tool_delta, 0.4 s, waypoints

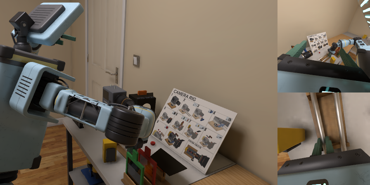R 0 586 942, -15 96 25, 84 0 54, 14. L -352 108 1178, 96 15 -24, -25 9 -96, 110. Base. Camera 1474, 2 29 96, 100 -6 0

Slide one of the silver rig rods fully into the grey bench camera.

R525511476500500500486 L500500500 B500500500
